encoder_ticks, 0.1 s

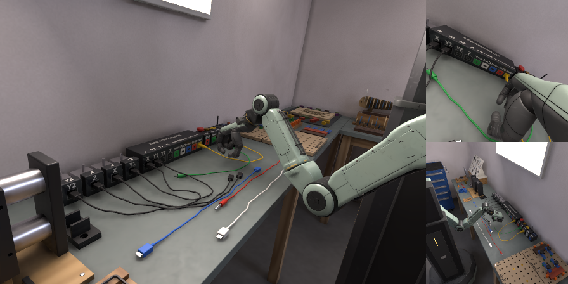R joints 106 29 106 3 -98 3, -62 -604 49, 6 -2 -100, -29 -96 0, 9, tips 22 36 129, 24 76 131, 8 53 90, -13 48 80. Torso joints 468. Base. Camera 753 -140 425, -79 -52 -33, -57 81 9
3258,2374,3256,2080,933,2081,9,22,36,129,24,76,131,8,53,90,-13,48,80,468,0,0,2048

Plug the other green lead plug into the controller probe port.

3227,2367,3232,2106,967,2097,9,23,36,129,23,76,130,8,53,90,-13,48,80,468,0,0,2048
